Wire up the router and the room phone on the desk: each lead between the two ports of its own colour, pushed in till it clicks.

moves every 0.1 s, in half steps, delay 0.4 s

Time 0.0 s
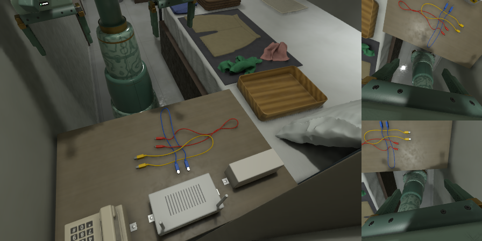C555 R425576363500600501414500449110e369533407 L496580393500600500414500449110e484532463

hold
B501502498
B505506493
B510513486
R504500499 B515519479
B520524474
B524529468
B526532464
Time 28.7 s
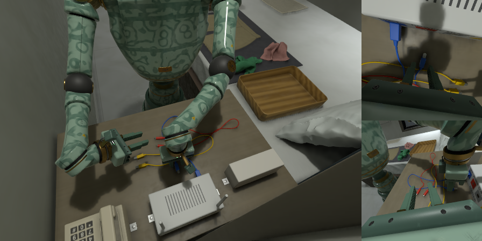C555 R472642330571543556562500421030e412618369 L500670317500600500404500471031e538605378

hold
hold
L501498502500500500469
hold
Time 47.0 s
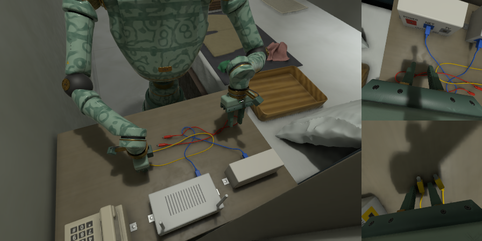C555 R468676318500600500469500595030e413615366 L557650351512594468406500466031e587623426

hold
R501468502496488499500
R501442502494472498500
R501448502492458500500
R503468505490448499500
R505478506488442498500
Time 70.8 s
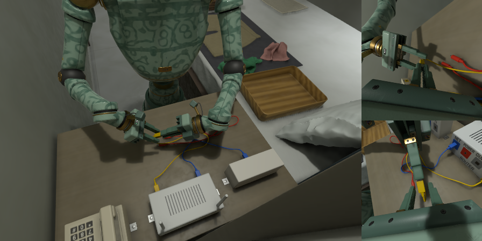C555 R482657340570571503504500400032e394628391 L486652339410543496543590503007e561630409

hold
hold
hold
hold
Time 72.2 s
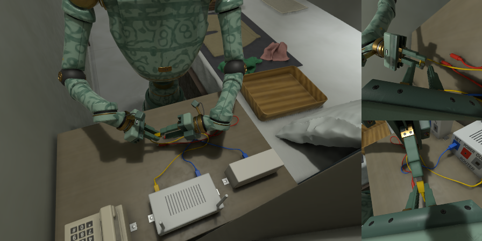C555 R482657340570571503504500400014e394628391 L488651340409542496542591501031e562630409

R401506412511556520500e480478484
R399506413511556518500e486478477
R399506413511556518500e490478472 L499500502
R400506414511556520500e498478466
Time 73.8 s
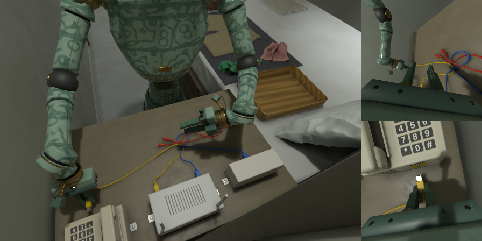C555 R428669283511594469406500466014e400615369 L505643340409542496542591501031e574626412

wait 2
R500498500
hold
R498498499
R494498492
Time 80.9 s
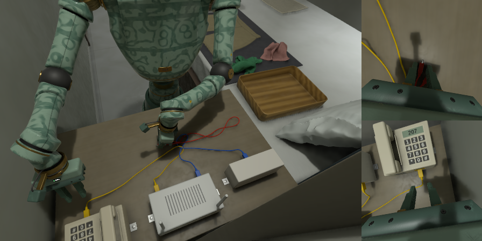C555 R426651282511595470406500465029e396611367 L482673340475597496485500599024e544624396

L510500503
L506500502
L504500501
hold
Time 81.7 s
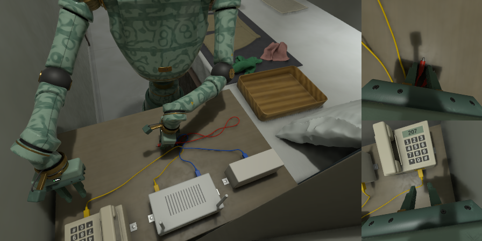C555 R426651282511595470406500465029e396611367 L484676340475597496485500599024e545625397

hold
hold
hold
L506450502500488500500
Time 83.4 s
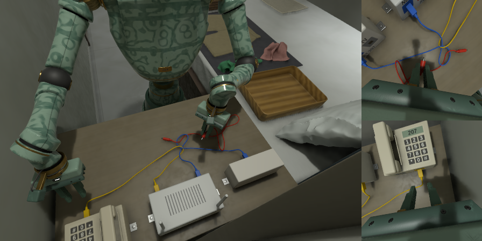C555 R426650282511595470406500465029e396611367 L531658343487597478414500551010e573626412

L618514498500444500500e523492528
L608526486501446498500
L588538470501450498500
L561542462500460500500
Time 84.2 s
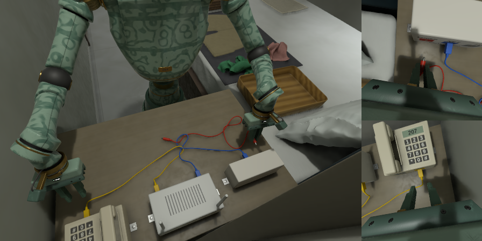C555 R426651283511595470406500465029e396611367 L580665341507597476404500472010e588622425

L497500497
L491500483
L484498470
L489498474
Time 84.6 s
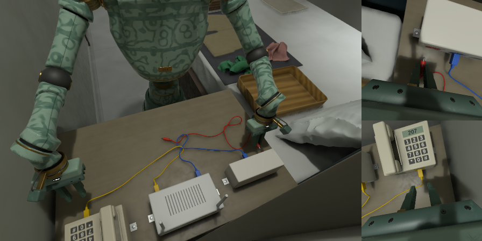C555 R426651283511595470406500465029e396611367 L582667339509597476406500465010e586623423

L499498483
L503498489
L503498489
L503498489
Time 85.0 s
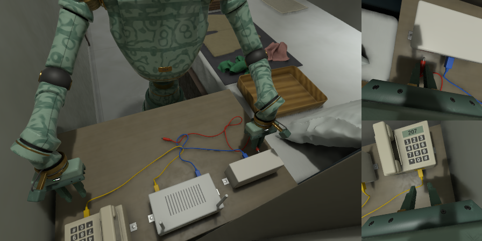C555 R426651282511595470406500465029e396611367 L580667334509597476406500466010e585623419

L503498489
L505500491
hold
hold
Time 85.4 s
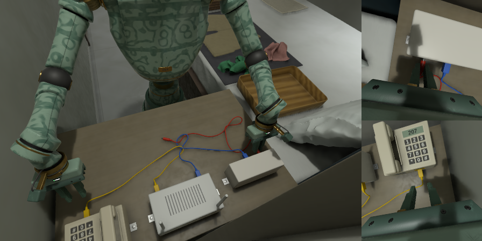C555 R426651282511595470406500465029e396611367 L580667331509597476406500465010e583622416

L506500487
L507500483
hold
hold
hold
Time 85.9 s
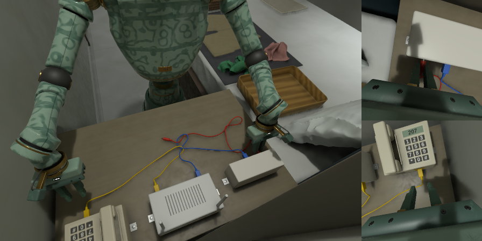C555 R426650283511595470406500465029e396611367 L580667331508597477406500466010e583622415

hold
hold
hold
L503500482
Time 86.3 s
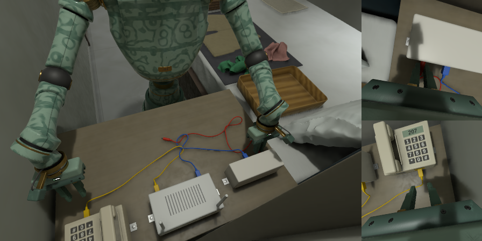C555 R426650283511595470406500465029e396611367 L581667330509597477406500465010e583622414

L507500477
L509500471
L509502471
L508500473
L509500471
hold
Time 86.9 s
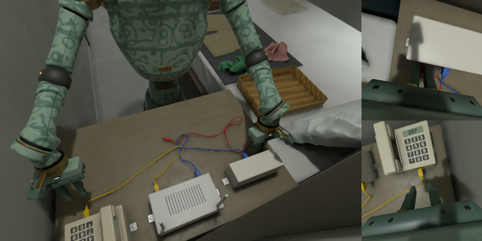C555 R425650283511595470406500465029e396611367 L581667330508597478406500466010e583621413

L507500477
L504500487
L499500496
L498500501
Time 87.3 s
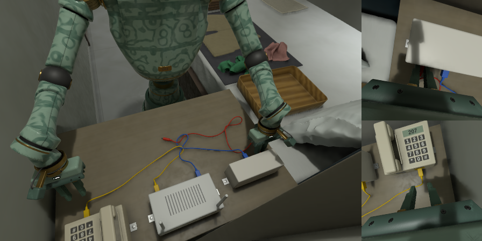C555 R425650283511595469406500465029e396611367 L582667329508598479406501465011e582621411

L495500503
L494498505
hold
hold
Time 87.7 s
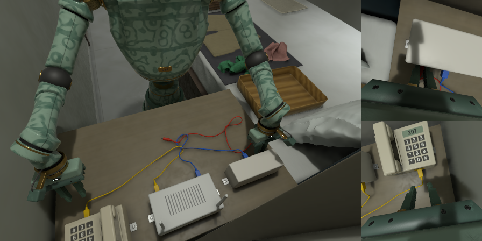C555 R426651282511595470406500465029e396611367 L582667329509597477406500465010e583621412

hold
L495498503500502500520
hold
L497498503
L497494503
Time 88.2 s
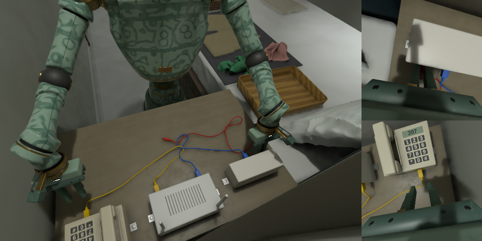C555 R426651282511595470406500465029e396611367 L582667329509597476406500465010e583622414

L496470507
L488446511500504500500
L461460513500524500500
L430484512500546500500
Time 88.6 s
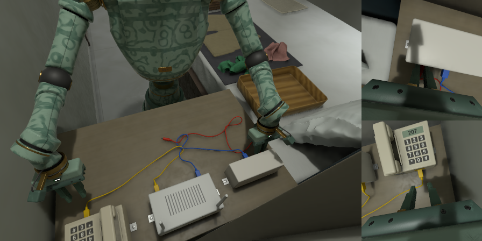C555 R426651282511595470406500465029e396611367 L582667329509597476406501466010e583622414

L414498514502554501500
L410498515502556501500
L412496515500556500500
L414496516499556502500
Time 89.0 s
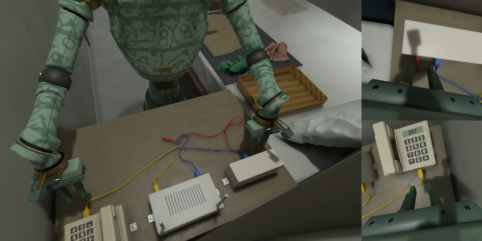C555 R426651283511595470406500465029e396611367 L577659331507596475404500473030e584621414

L414496516499556502500
L411496517500556500500e473510486
L411498517500556500500
L411498517500556500500
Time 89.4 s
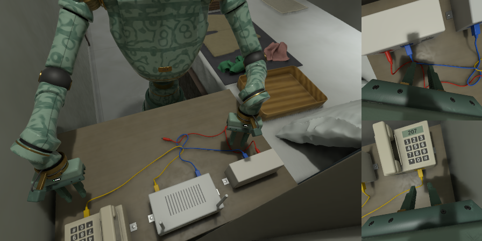C555 R426651282511595470406500465029e396611367 L556659334495597475402501521030e582622414

L413496518502556501500
L414496516502556501500
L413496518500554500500
L413496518499554502500e457504475
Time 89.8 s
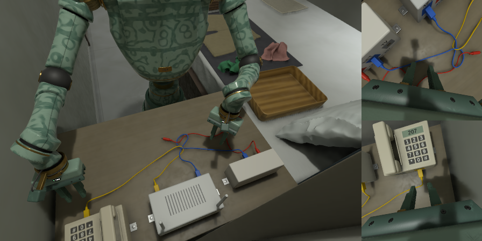C555 R426651282511595470406500465029e396611367 L536658337485597479420501560030e577624411

L417496519499556502500e454502474
L417496519500556500500e452498471
L415500518500554500500e448496472
L420508518500554500500e445496475
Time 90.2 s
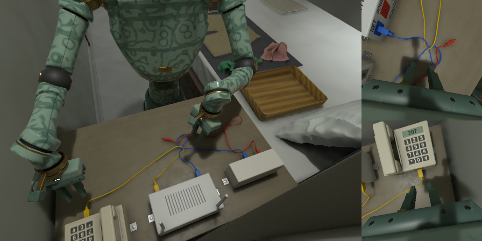C555 R426651282511595470406500465029e396611367 L517658341478597488452500588030e570624405

L435530516500556500500
L454546513499552502500
L475532507499532502500
L493510502
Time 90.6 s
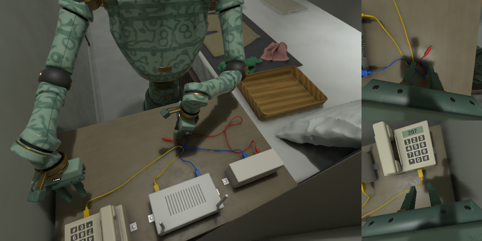C555 R426651282511595470406500465029e396611367 L498658345475597498493500600030e559624399

hold
hold
L500520500500504500500
L500542500500508500500
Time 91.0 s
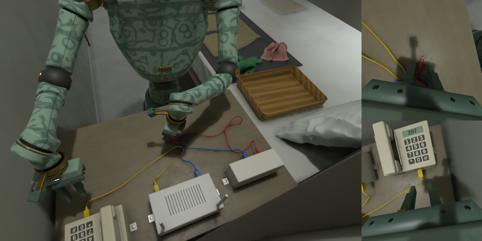C555 R426651282511595470406500465029e396611367 L489665347475597506524500597030e550624397

L500544500
L500536500
L500522500
L499512502
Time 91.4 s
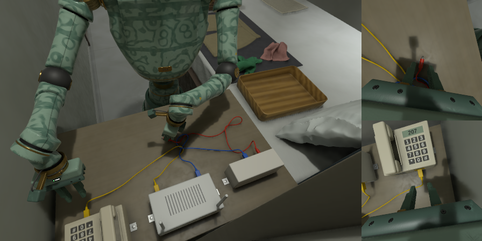C555 R426651282511595470406500465029e396611367 L490668347475597507526500597030e550625397

hold
hold
L500498500500500500470
hold
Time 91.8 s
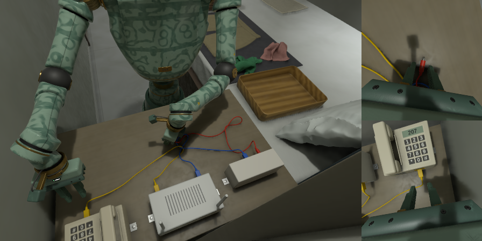C555 R426651282511595470406500465029e396611367 L490675347475597507527500596030e549626399

hold
hold
hold
hold
L500466500500486500500
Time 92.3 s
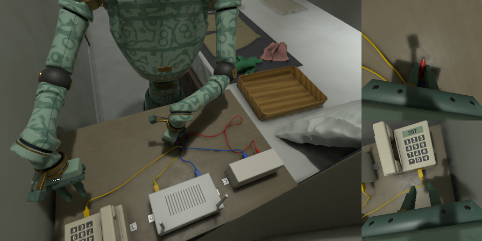C555 R426651282511595470406500465029e396611367 L490676347475597507527500596011e548626399

L501434496500470500500
L505434491500456500500e509498497
L506450485500446500500e504500499
L511464476500442500500e502498499
L518470468500440500500e501496496
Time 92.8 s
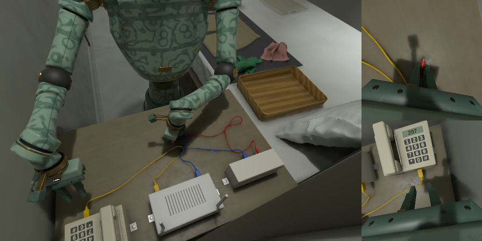C555 R426651282511595470406500465029e396611367 L489670346475597505519500598011e549626399

L521478465500440500500e497498495
L522486463500440500500
L523492459500440500500
L525498457500440500500
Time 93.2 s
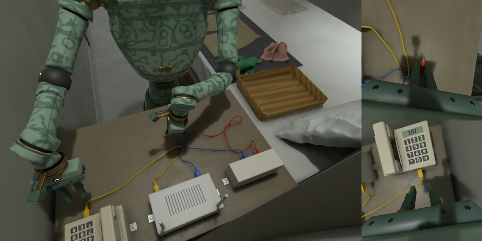C555 R426651282511595470406500465029e396611367 L492660342475597494479500598011e551625398

L525502459500440500500
L525504459500440500500
L524506461500442500500
L524508461498442499500
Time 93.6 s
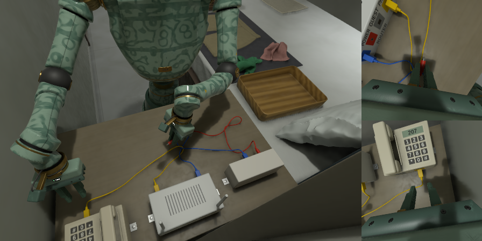C555 R426651282511595470406500465029e396611367 L497658333480597484437500578011e550625397

L522510461498440499500
L524512463500440500500
L523518465500440500500
L520522466498442499500
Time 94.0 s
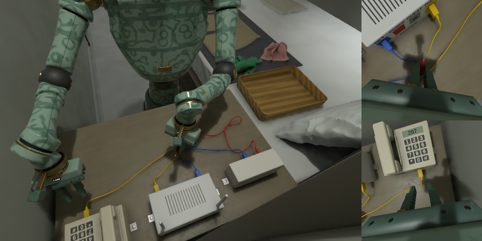C555 R426651282511595470406500465029e396611367 L502659324489597477409499542011e547624396

L518524468498442499500
L516524474500444500500
L510514486500466500500
L504504495
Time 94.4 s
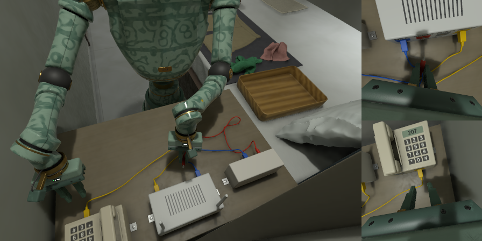C555 R426651282511595470406500465029e396611367 L507663316500597475400500497011e542622393

hold
hold
hold
hold
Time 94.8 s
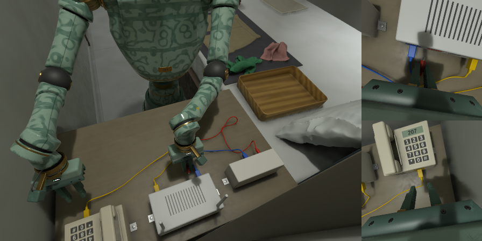C555 R426651282511595470406500465029e396611367 L510667311509597476406500465011e536619390

L484500485489500495500
L471502472479500492500
L478502475483500495500
L497500482
L506498487
L505498489
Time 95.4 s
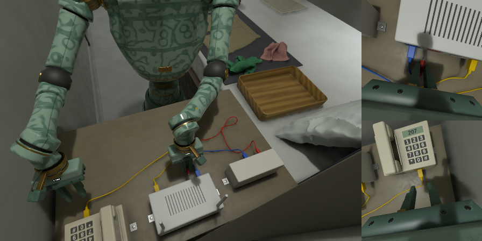C555 R426651282511595470406500465029e396611367 L509667310510596473406500466011e536618389

L503500489
L503498489
hold
hold
